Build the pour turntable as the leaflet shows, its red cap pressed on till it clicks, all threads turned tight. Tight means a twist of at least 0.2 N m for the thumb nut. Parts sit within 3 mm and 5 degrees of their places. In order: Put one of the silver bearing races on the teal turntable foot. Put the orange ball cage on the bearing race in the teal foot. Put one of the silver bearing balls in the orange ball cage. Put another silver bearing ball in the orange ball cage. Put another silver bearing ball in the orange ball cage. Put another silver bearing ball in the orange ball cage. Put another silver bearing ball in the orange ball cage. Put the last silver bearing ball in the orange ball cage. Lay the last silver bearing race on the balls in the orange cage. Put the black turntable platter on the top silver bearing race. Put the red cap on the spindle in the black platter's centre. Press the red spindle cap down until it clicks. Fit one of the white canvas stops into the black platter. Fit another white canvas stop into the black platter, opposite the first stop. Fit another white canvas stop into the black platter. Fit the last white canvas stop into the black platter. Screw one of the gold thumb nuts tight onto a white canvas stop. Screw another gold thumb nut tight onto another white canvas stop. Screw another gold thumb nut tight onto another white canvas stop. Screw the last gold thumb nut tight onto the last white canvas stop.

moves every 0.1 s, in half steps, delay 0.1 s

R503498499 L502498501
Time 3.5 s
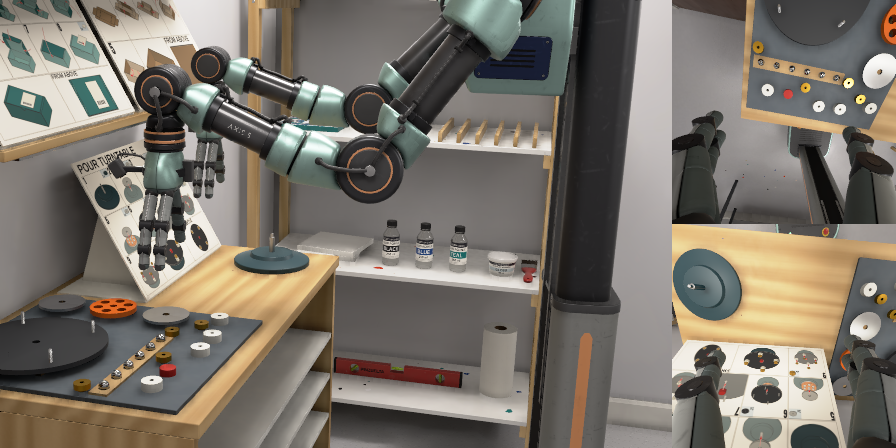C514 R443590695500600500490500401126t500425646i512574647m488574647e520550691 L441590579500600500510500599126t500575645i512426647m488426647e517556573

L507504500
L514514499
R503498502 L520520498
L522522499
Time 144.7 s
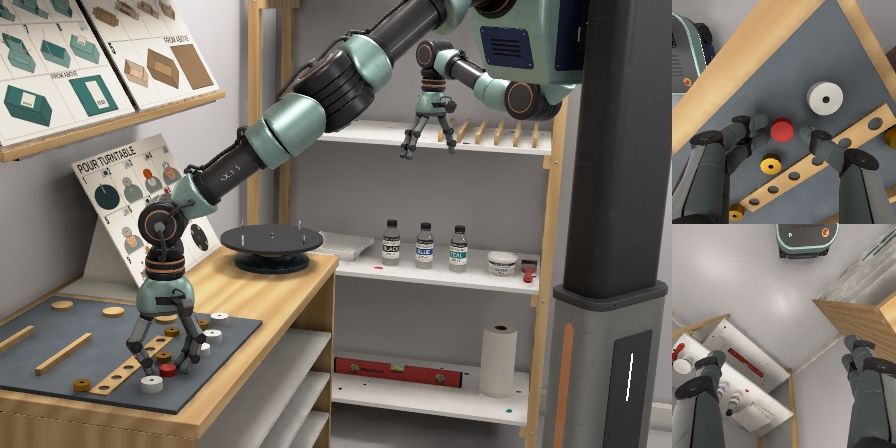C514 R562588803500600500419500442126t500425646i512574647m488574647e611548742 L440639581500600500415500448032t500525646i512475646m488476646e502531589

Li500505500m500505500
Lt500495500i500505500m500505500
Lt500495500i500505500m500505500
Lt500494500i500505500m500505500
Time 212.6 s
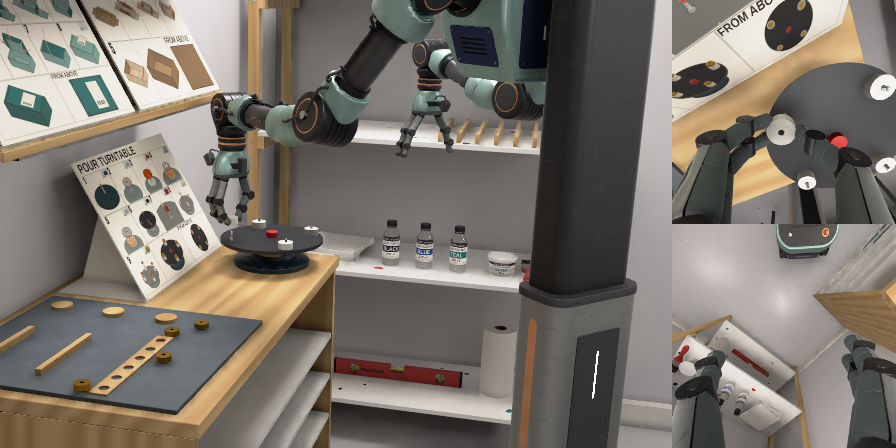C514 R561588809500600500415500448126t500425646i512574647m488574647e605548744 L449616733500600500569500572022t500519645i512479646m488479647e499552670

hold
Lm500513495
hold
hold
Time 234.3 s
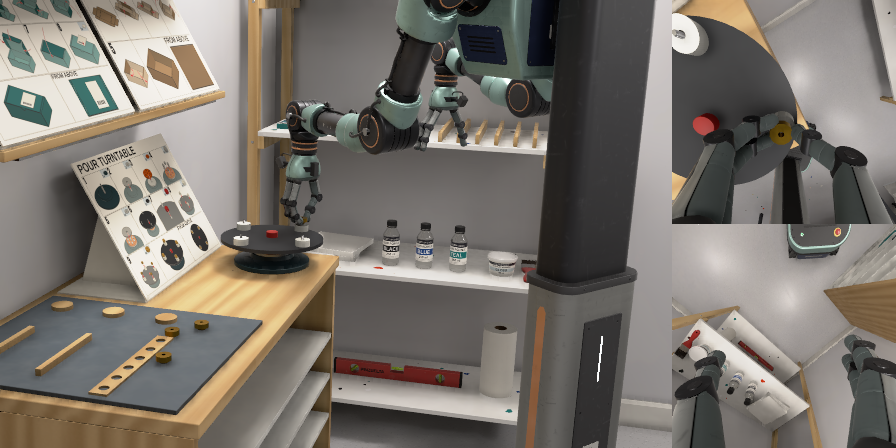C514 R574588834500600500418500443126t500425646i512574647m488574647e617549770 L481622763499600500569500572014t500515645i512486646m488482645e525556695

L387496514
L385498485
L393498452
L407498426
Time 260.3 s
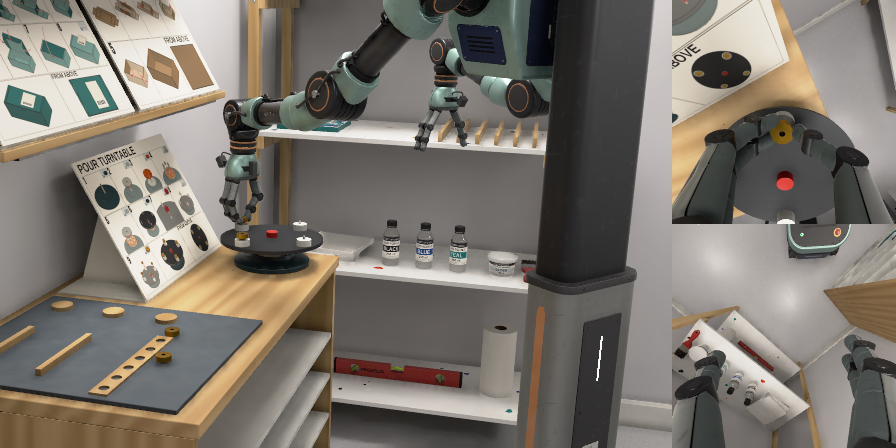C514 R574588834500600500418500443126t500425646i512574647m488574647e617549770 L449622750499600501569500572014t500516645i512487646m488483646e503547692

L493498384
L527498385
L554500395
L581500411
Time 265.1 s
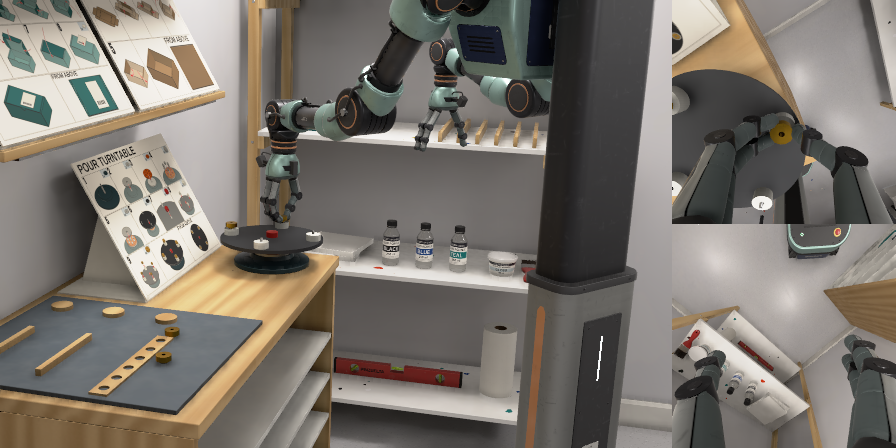C514 R574588834500600500418500443126t500425646i512574647m488574647e617549770 L468622765499600501569500572014t500516645i512486646m488483646e514548700

L394500443
L408498419
L436498396
L462500381
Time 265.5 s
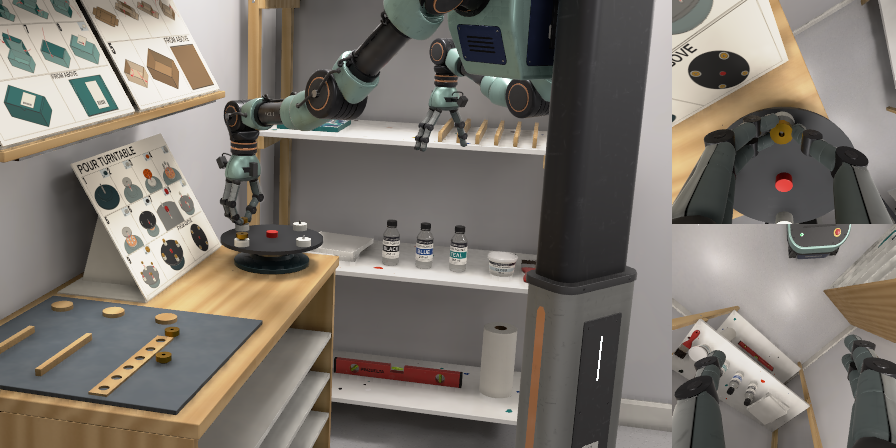C514 R574588835500600500418500443126t500425646i512574647m488574647e617549770 L449622751499600501569500572014t500516645i512486646m488483646e503546692

L495500380
L521498387
L553500396
L577500411
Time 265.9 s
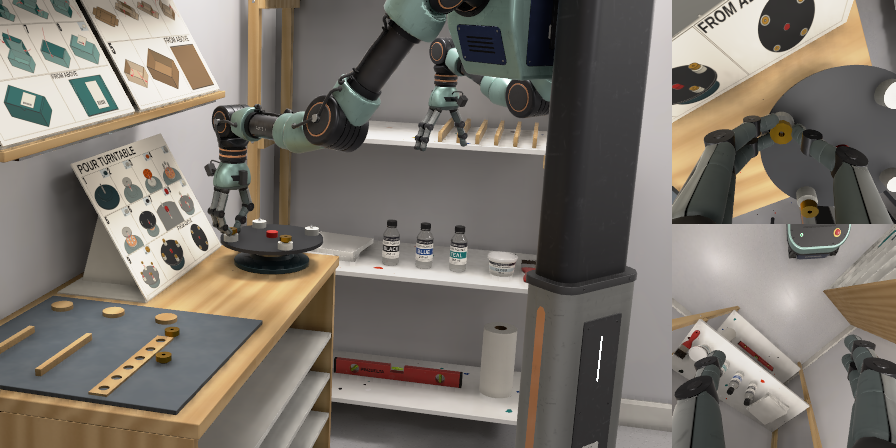C514 R574588834500600500418500443126t500425646i512574647m488574647e617549770 L451622728498600502569500572014t500516645i512486646m488483646e506558668

L600500430
L618500454
L625500491
L623500520
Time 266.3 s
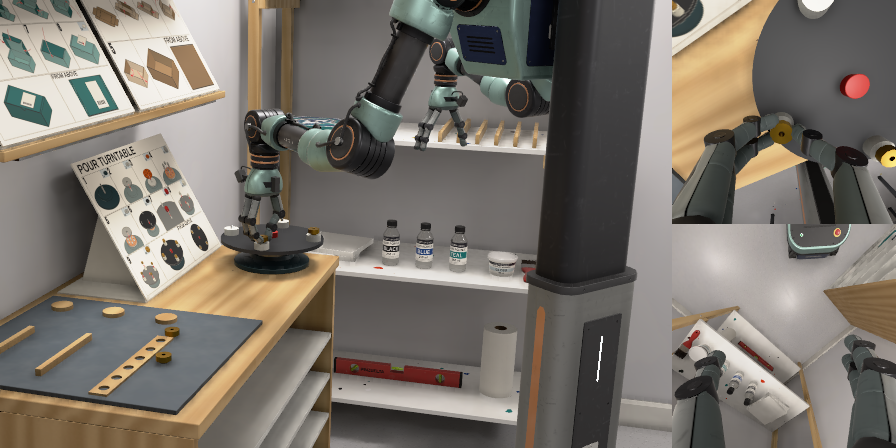C514 R574588834500600500418500443126t500425646i512574647m488574647e617549770 L473622718498600501569500572014t500516645i512486646m488483646e520565652

L606500545
L583498559
L553498555
L534500544
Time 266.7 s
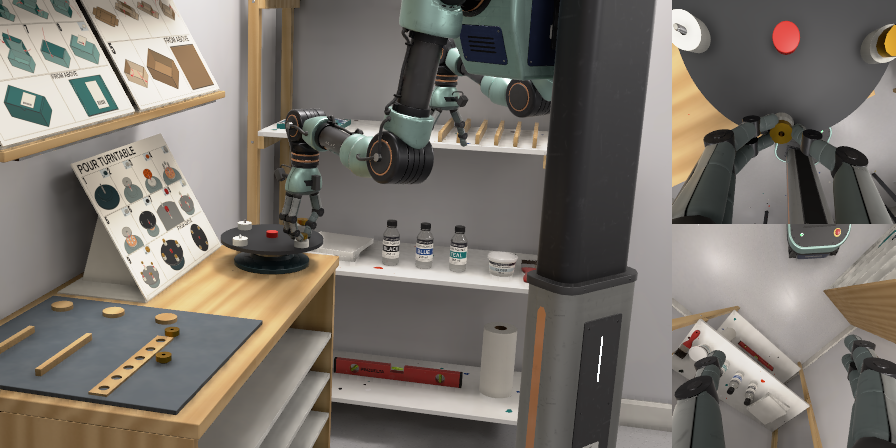C514 R574588834500600500418500443126t500425646i512574647m488574647e617549770 L490622728498600501569501573014t500516645i512485646m488483646e536568662

L519500527
hold
Lt500477487i500520492m500519492
hold
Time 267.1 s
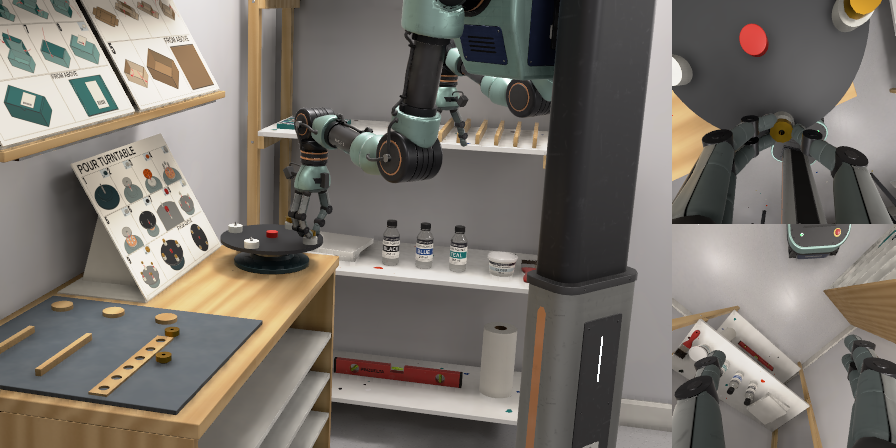C514 R574588834500600500418500443126t500425646i512574647m488574647e617549770 L492622732499600501569500573015t500516645i512484646m488484646e538568666

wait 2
L500498500t500483493i500514495m500513495
Lt500495498i500504499m500504499
L500496500t500501500i500499500m500499500
L500492500t500502500i500498500m500498500
L501478498t500503500i500497500m500497500
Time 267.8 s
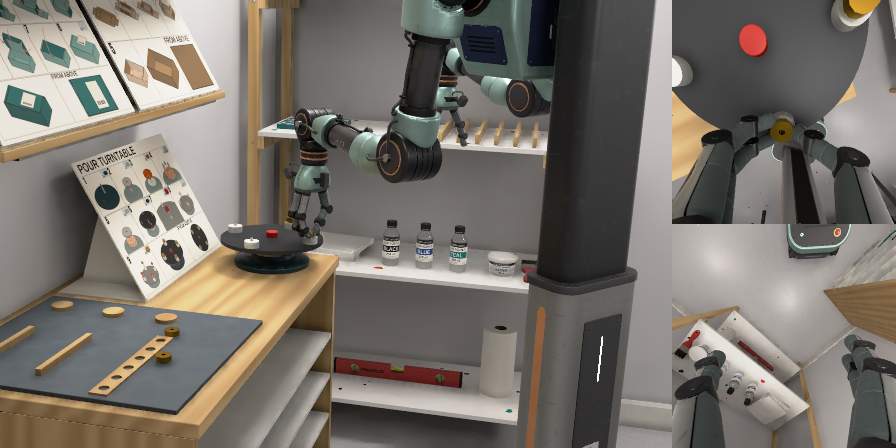C514 R574588834500600500418500443126t500425646i512574647m488574647e617549770 L492622732499600501569500573018t500518645i512482647m488482646e538568666

L500464496500502500500t500504500i500495500m500496500
L497462486500506500500t500507500i500493500m500493500
L489472472500510500500m500495500
L475486448500518500500i500497500
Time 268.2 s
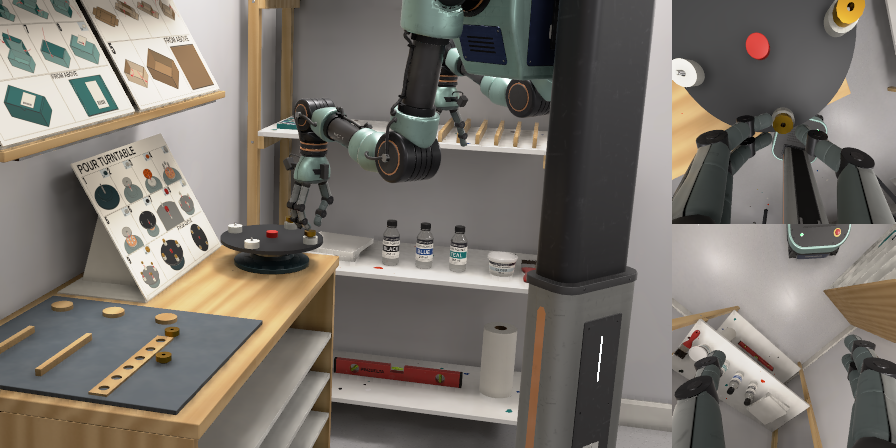C514 R574588834500600500418500443126t500425646i512574647m488574647e617549770 L491616731499600501571500571029t500523645i512477647m488477646e536568664

L463496426500526500500
L455502408498532499500
L452502401498536499500
L451502398500538500500
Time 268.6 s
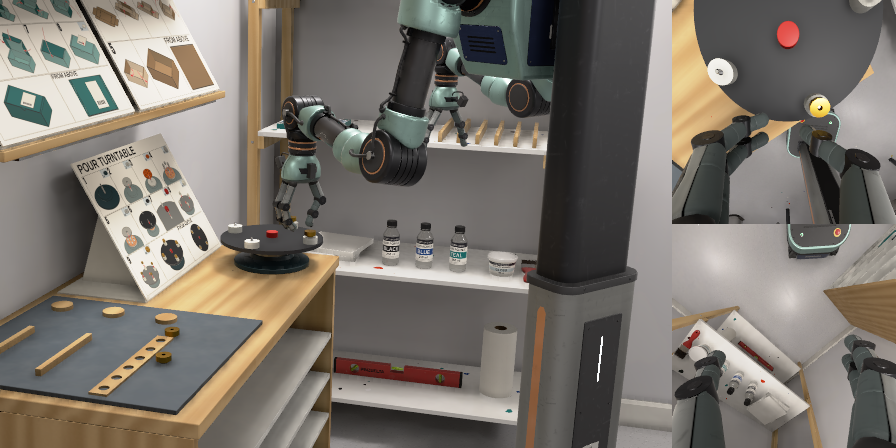C514 R574588834500600500418500443126t500425646i512574647m488574647e617549770 L483615715499600501583500556033t500526645i512475647m488475646e524565644

L450504400500536500500
L450506400500536500500
L454510402498536499500
L453512400498538499500
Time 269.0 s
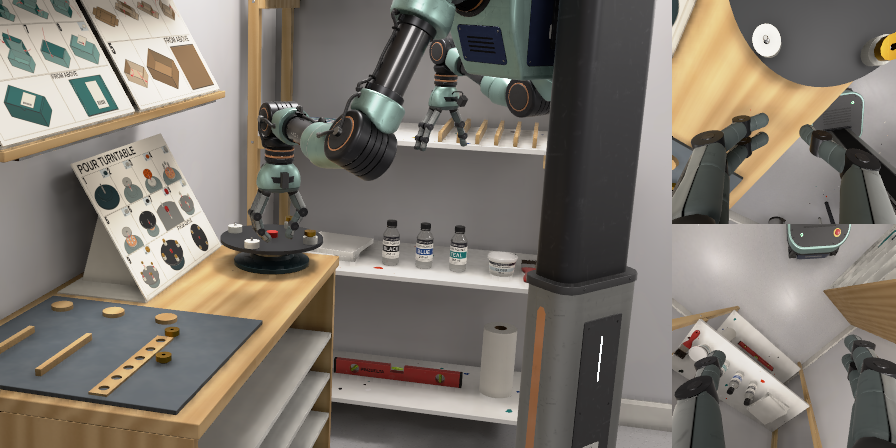C514 R574588834500600500418500443126t500425646i512574647m488574647e617549770 L473616695499600501595501532033t500526645i512475647m488475646e509552622

L452514401500536500500
L453516404500534500500
L454518402500536500500
L452518401500536500500
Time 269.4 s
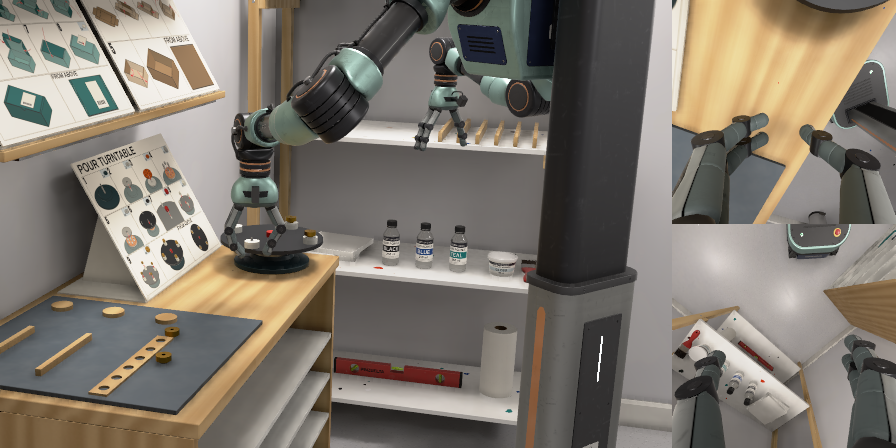C514 R574588834500600500418500443126t500425646i512574647m488574647e617549770 L463620675500600500600500506033t500526645i512475647m488475646e498531608

L452516401500536500500
L453516404500536500500
L454516402499536502500
L455518403499536502500
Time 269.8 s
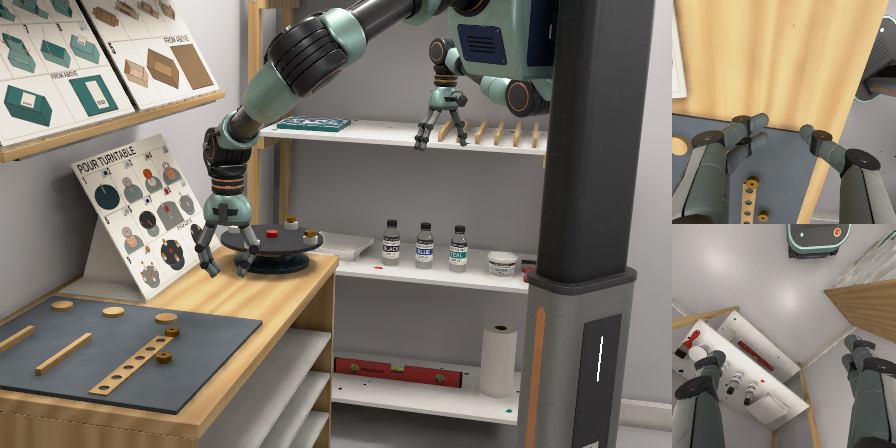C514 R574588834500600500418500443126t500425646i512574647m488574647e617549770 L452624654500600501598500480033t500526645i512475647m488475646e491516604

L455516403500536500500
L455516401500536500500
L455516403500536500500
L461516414498534499500
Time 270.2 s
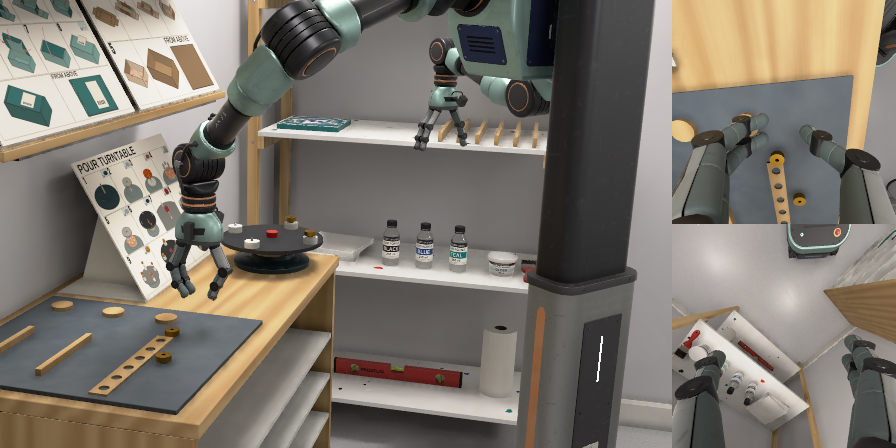C514 R574588834500600500418500443126t500425646i512574647m488574647e617549770 L442628634500600501590500456033t500526645i512475647m488475646e491515603

L466514428497528501500
L478514454499518502500
L489518475499510502500
L499512490
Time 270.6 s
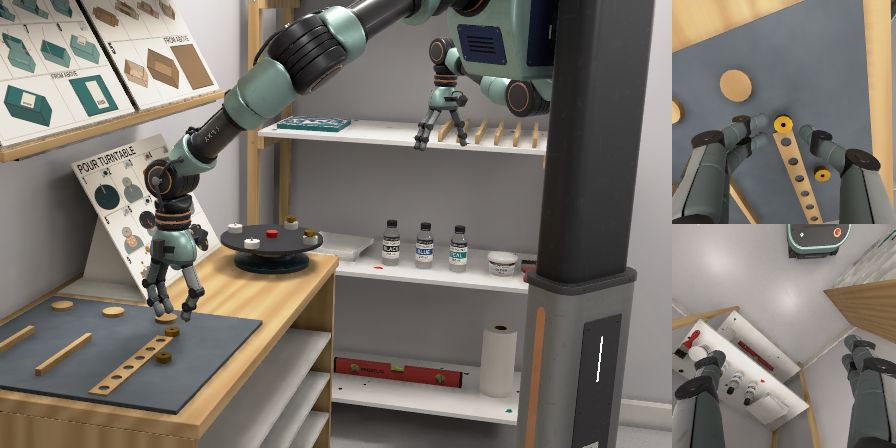C514 R574588834500600500418500443126t500425646i512574647m488574647e617549770 L435632621500600500581500442033t500526645i512475647m488475646e493522605

hold
hold
hold
hold
L503510502
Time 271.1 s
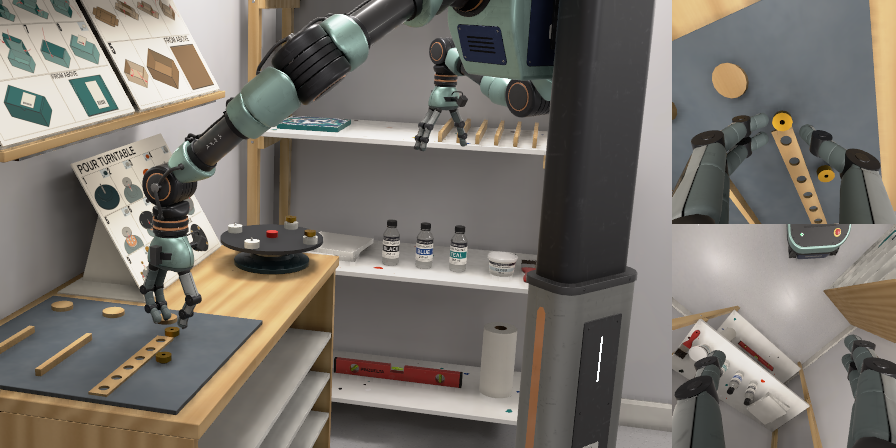C514 R574588834500600500418500443126t500425646i512574647m488574647e617549770 L435633621500600500581500441033t500526645i512475647m488475646e494523605

L503522502
L503524502
L502520501
L503510499
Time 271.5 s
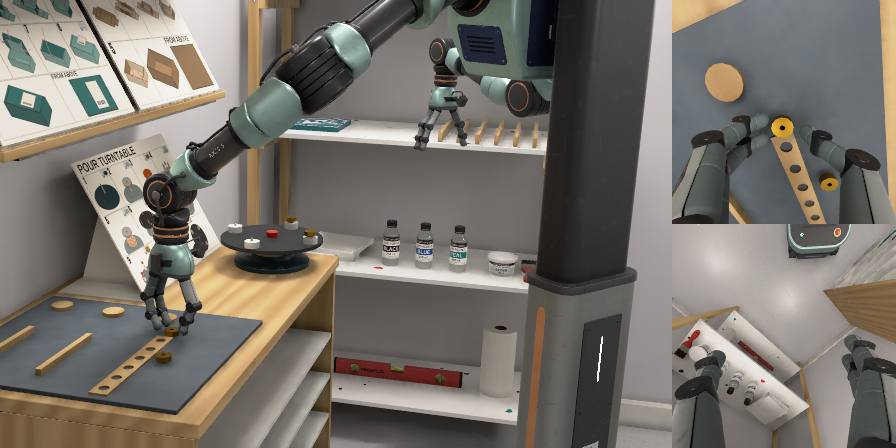C514 R574588834500600500418500443126t500425646i512574647m488574647e617549770 L435638621500600500581500441033t500526645i512475647m488475646e496529608

hold
hold
hold
L503498502t500496501i500505500m500504501
hold
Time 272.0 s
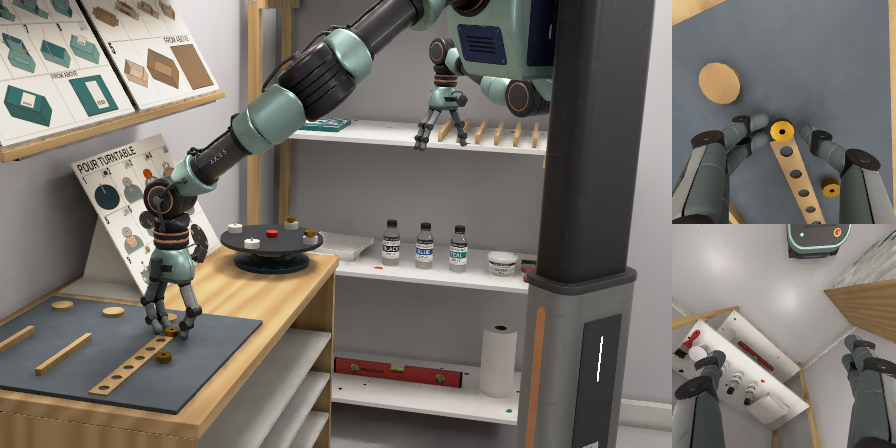C514 R574588834500600500418500443126t500425646i512574647m488574647e617549770 L435639621500600500581500441033t500526645i512475647m488475646e496530608

L505498503t500496500i500506500m500505500
L504498500t500494500i500506500m500506500
Lt500494500i500506500m500506500
Lt500495500i500506500m500506500
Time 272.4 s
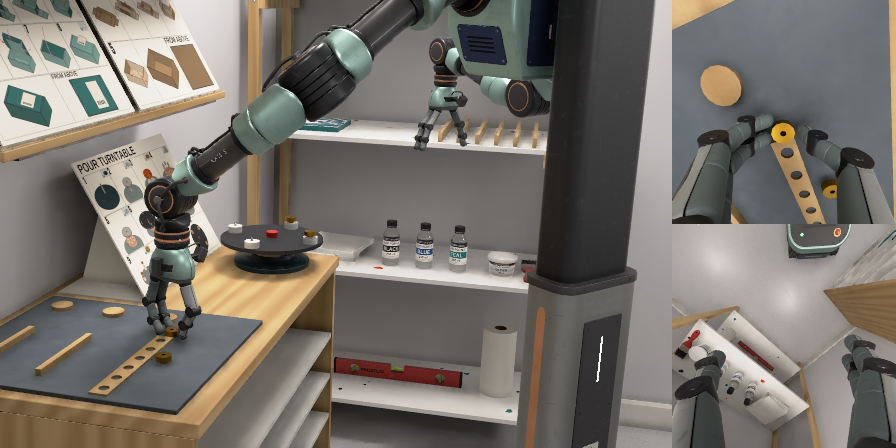C514 R574588834500600500418500443126t500425646i512574647m488574647e617549770 L435639622500600500581500441022t500520646i512482647m488480647e496530608

Lt500499500i500506500m500507500
Lt500494498i500504498m500506498
Lt500484493i500511495m500513495
L504496498t500475488i500517492m500519491
